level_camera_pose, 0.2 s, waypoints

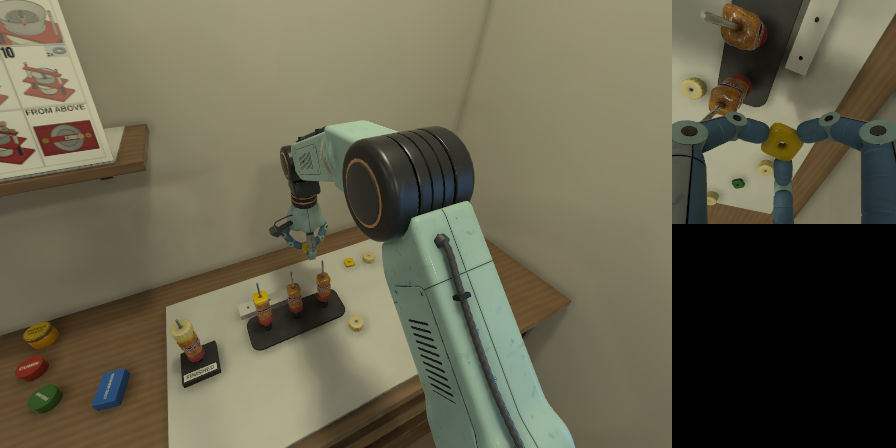R -73 515 555, -1 100 1, -30 -1 95, 30, tips 0 -23 132, 19 10 132, -21 11 132. Base. Camera 695, 0 61 79, 100 0 0
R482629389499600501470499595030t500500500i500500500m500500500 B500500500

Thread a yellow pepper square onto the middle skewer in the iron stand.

R478622379499600500464499593015t500503499i494497497m506497497
